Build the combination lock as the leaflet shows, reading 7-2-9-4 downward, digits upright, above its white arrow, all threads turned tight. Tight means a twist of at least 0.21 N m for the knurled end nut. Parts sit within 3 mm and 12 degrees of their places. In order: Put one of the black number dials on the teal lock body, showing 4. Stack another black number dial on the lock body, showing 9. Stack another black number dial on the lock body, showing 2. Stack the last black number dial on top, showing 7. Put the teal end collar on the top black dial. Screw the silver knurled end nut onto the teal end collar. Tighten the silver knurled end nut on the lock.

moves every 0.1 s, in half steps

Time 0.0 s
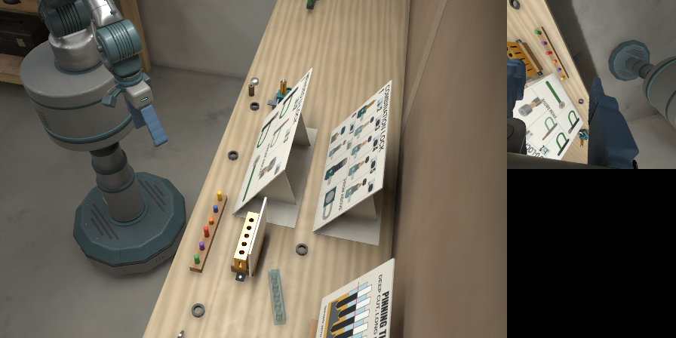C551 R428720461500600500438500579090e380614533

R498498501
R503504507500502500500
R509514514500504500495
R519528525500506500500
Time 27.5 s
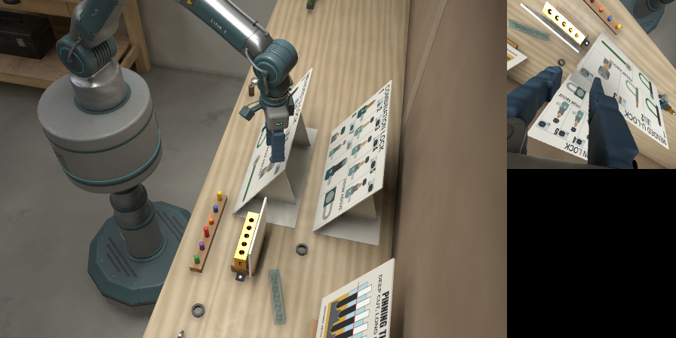C551 R514725447500600500485500599047e435624495

B492441499
B493447500
B494454500
B495462500
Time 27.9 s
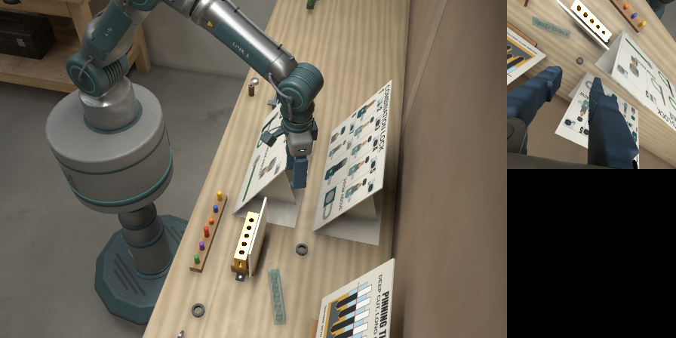C551 R525725428500600500485500599047e447624475

B496471500
B497481500
hold
hold
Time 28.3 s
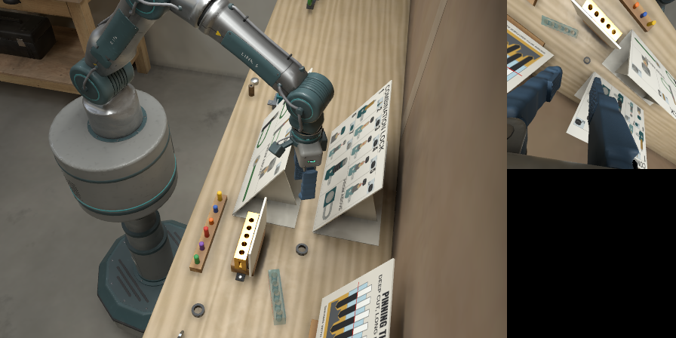C551 R528725422500600500485500599047e451624468

hold
hold
hold
hold
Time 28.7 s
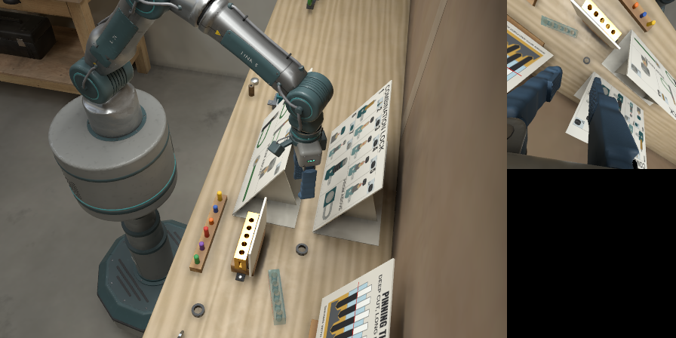C551 R528725422500600500485500599047e452624467

hold
hold
R498512501500502500500
R500530500502506500500
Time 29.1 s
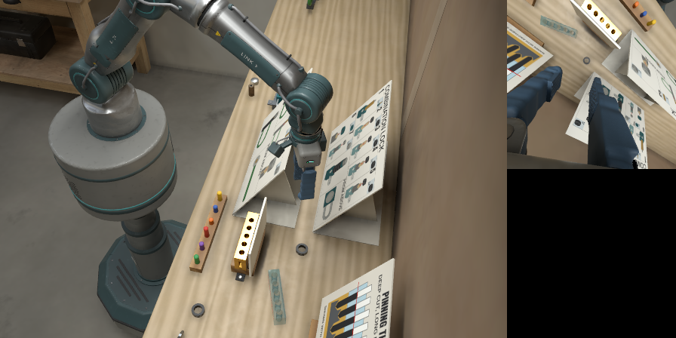C551 R528727423500600500486500599047e452624467

R502552500502512500500
R502570500504516499500
R501588502504520499500
R503600503504522499500
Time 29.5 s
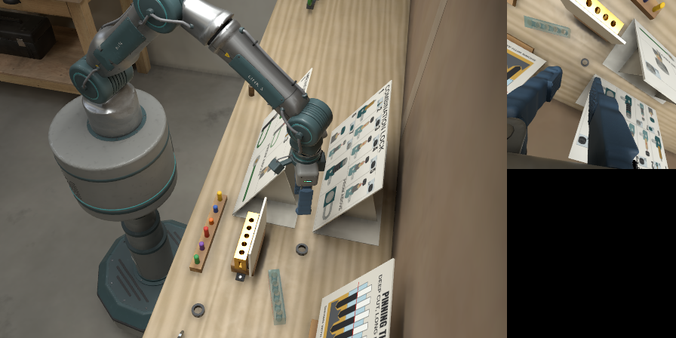C551 R529744423500600503499497600047e457630464

R505604503504522499500
R503606503504522499500
R503606503504522499500
R503606503504520499500
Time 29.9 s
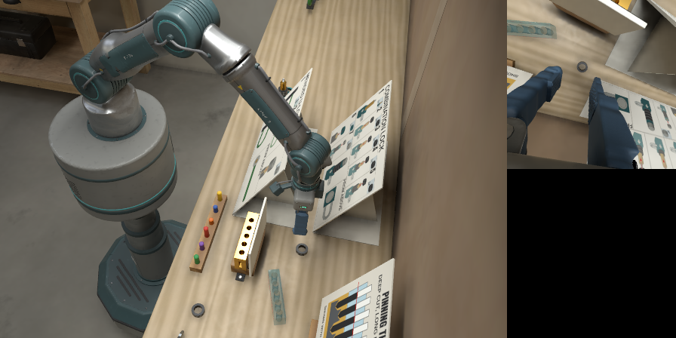C551 R531767423500600507515493599047e466640458

R504604501503518497500
R502600500503516497500
R500588502500512498500
R500574500500508498500
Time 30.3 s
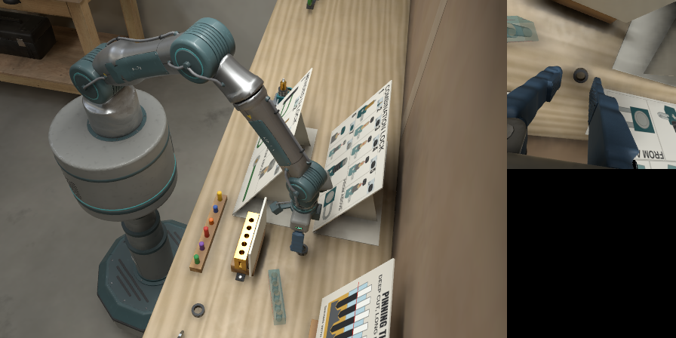C551 R532788424501600508525492596047e473653453

R500552502
R498532501
R498512501
R498502500
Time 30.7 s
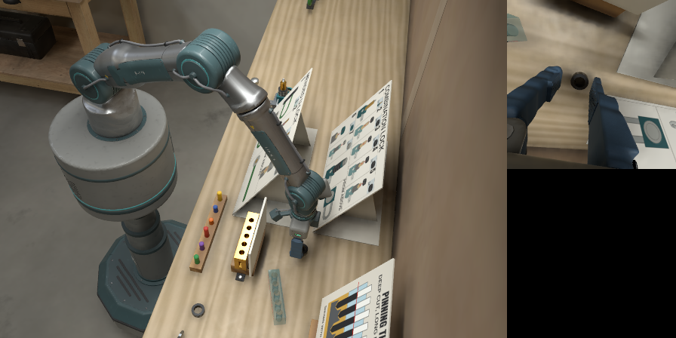C551 R532795424502600508526491596047e476659452

hold
hold
R504506499500494500500
R511516498500488500500
R510526500500488500500
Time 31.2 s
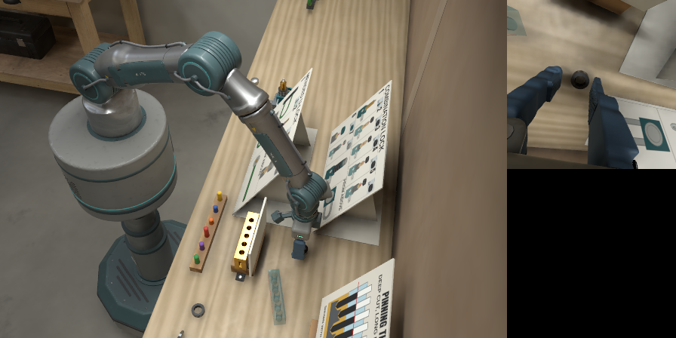C551 R533796423502600509522491597047e477661451

R506532499500492498500
R500528498
R497520497
R499508498
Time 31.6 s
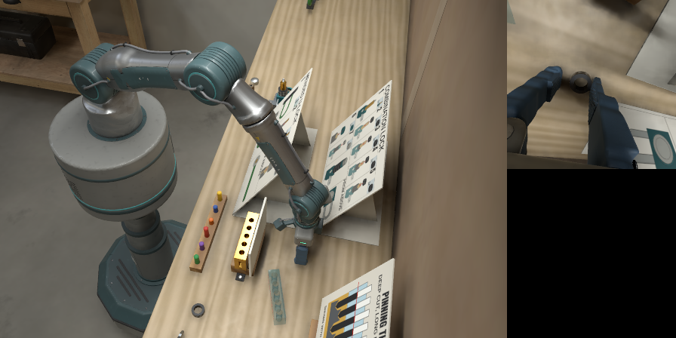C551 R534803423502600509519491598047e479666450

hold
R498500500500500500474
hold
R498500501
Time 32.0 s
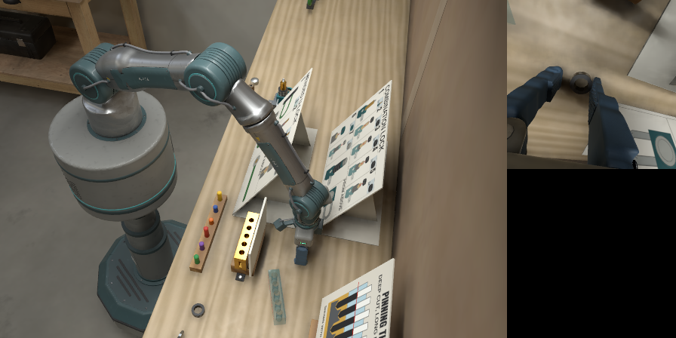C551 R534803423502600508519492598046e479667450

hold
hold
hold
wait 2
R496484501
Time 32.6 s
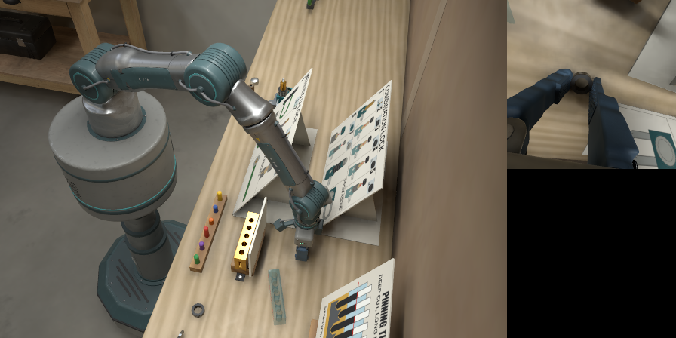C551 R534803423502600509519491598032e479667450

R496466501
R498438501500498500500
R498418501
R498400501500498500500
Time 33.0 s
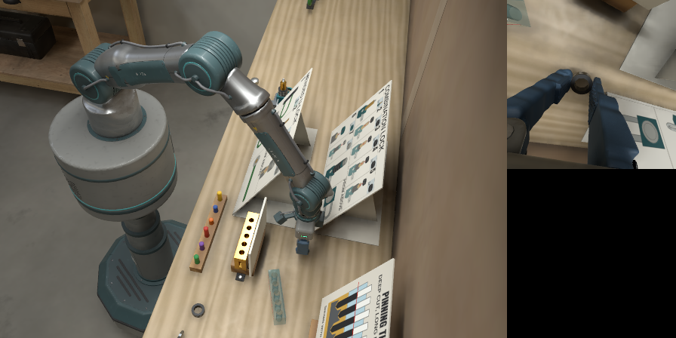C551 R534792423502600509518491598032e476659452

R496390499
R496384501501498502500
R497384503501496502500
R498384508
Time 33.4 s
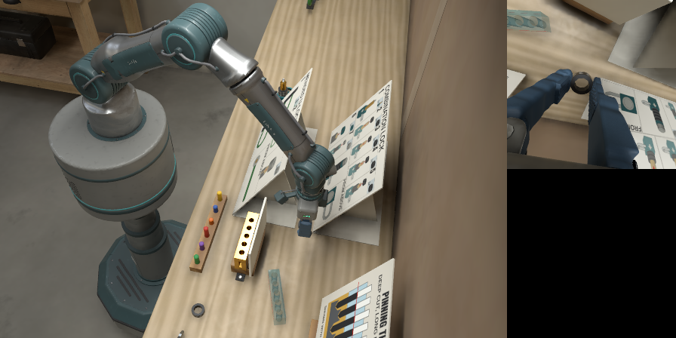C551 R534769423502600509516491598032e469645456

R496386516500496500500
R495390530500496500500
R494396546500496500500
R493406564502496500500
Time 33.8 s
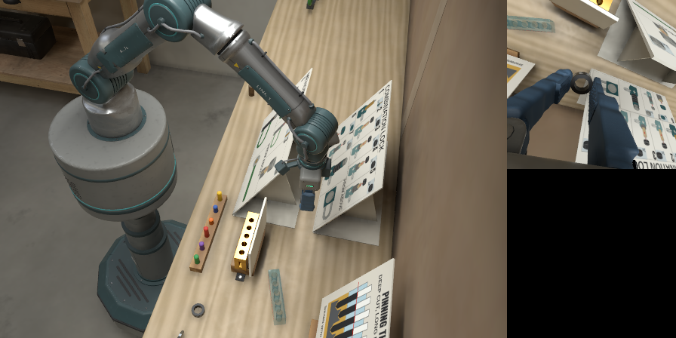C551 R534746429502600508514492599032e461632464

R490418578502496500500
R492432588501496502500
R492446599501494502500
R490460606502494500500
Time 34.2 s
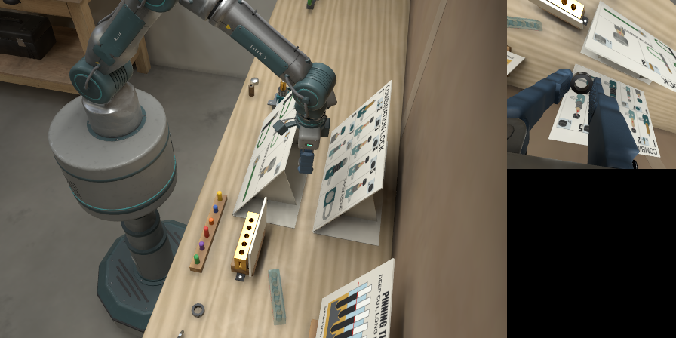C551 R533731447501600508510492599032e454623475

R489470610
R489478610502496500500
R491482611502494500500
R492488613
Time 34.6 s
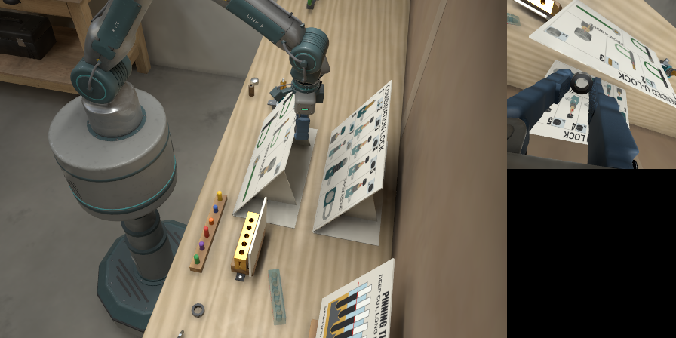C551 R531726470501600509507491599032e449617486

R490492613500496500500
R490498613500494500500
R488504612
R490510613502496499500
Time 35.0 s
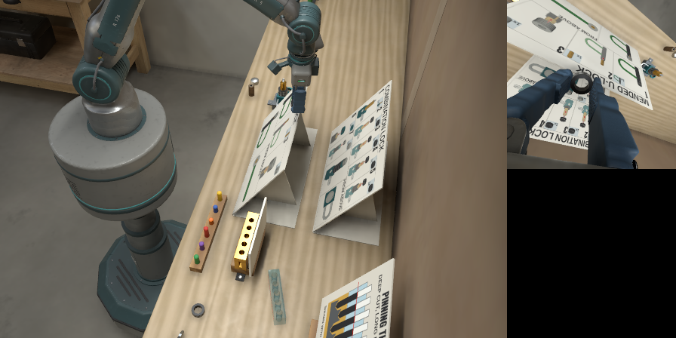C551 R530726494500600508504492600032e447615495

R490514613502494499500
R491522611
R489528608502496500500
R490534606502496500500
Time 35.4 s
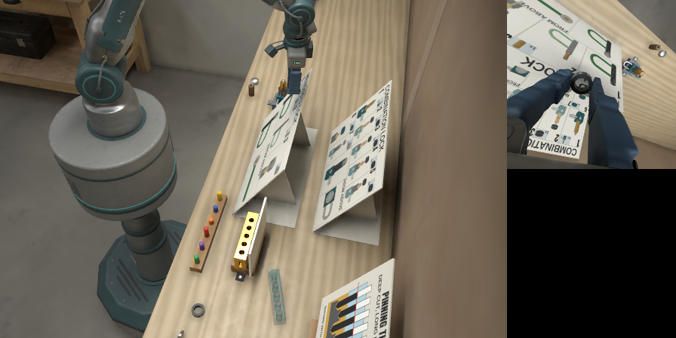C551 R528731518500600508501492600032e448616504

R490538604502494500500
R491542603
R491544603502496499500
R491544603502496499500
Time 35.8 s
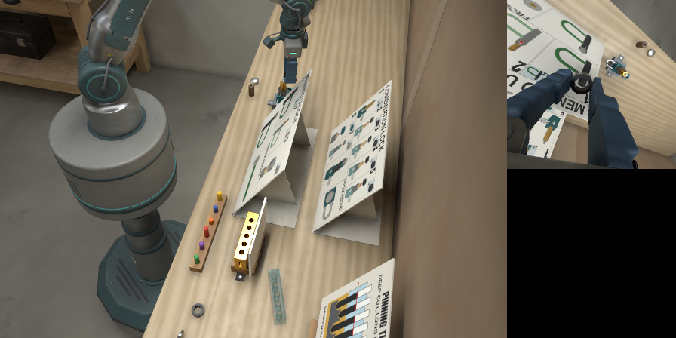C551 R527741540499600508497492600032e452620514

R491544603502494499500
R493544603
R493548601502496499500
R490556594502496500500
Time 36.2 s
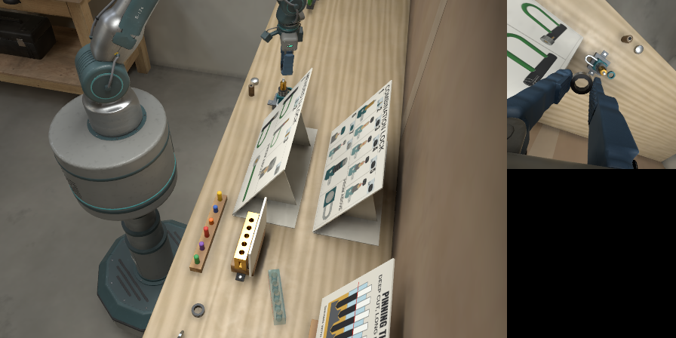C551 R526751562499600508494492599032e457627526

R491564582502496500500
R495570556
R498570528
R500556508
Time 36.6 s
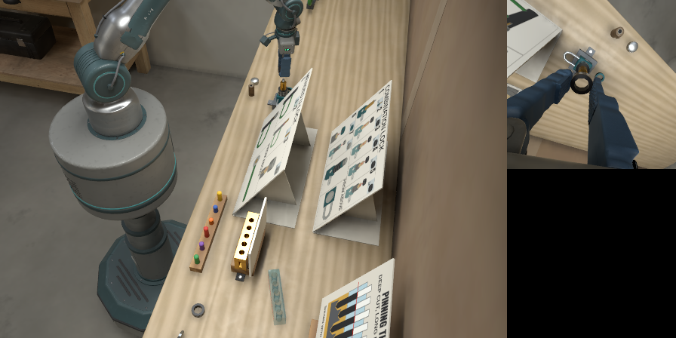C551 R525765575498600509492491599032e464636535

R500536502
R498516500
hold
hold
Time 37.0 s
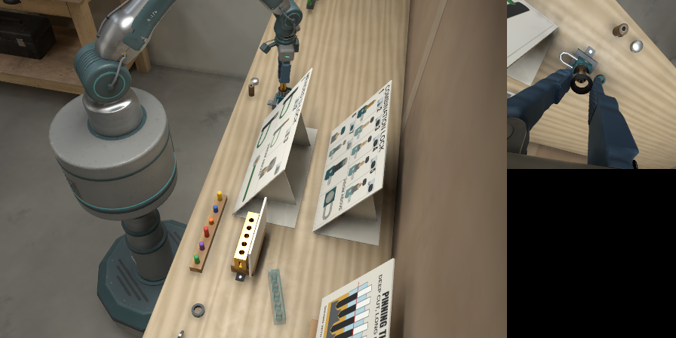C551 R525771575499600509492491599032e466639536

hold
hold
R500506498499498498500
R500516498499496498500
R500520498
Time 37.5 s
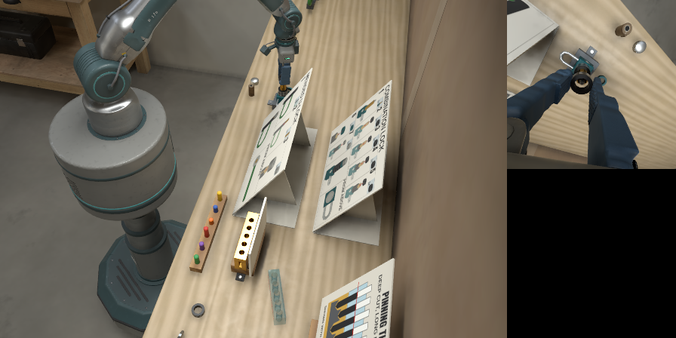C551 R525773575499600508490492599032e466640537

R500516500
R498512500
R498512500
R498514500
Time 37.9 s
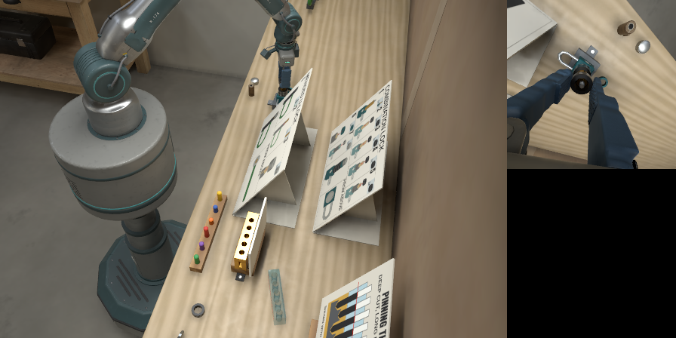C551 R525777575500600509490491599032e468642538

R499518498
R499522498
R498526500
R498522500
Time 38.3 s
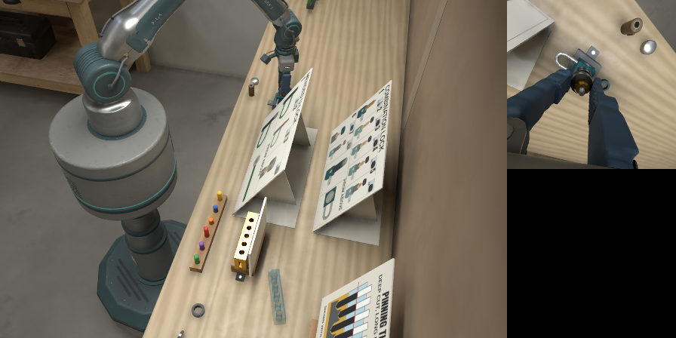C551 R525782575499600509490491599032e470645539

R499514498
R497504497
R497502497
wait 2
R497502497500500500515
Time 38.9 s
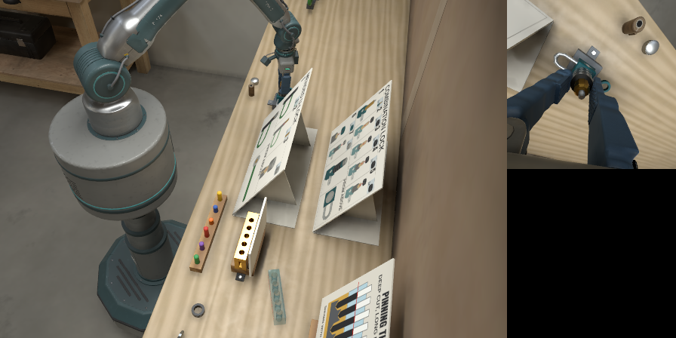C551 R525783575500600509490491599032e471646539

hold
hold
hold
R498494500
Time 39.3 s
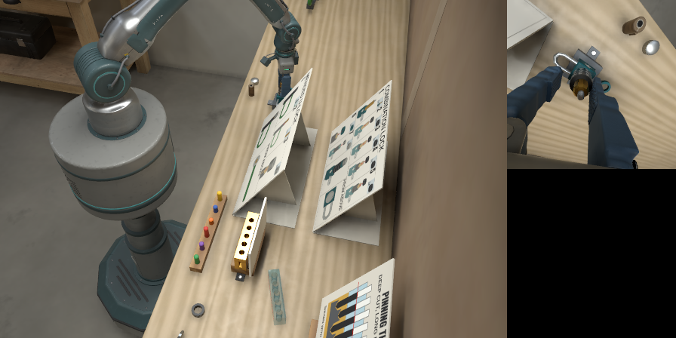C551 R525783575500600509490491599047e471646539

R497484503
R497468503
R498448501
R498426500
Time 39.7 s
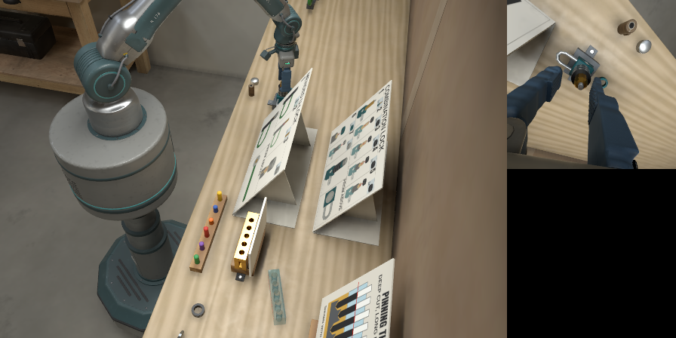C551 R525776575500600509490491599047e468643538

R496406499
R488408481
R475428447500498502500
R466456416500496502500
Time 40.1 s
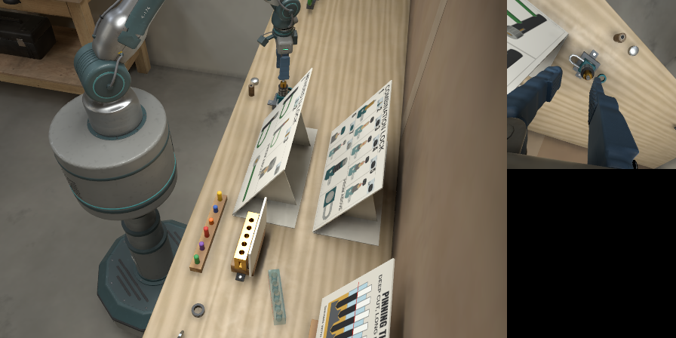C551 R522759568500600509489491599047e460631532

R461474401
R458488398500496500500
R458494398498496500500
R456496395498496501500
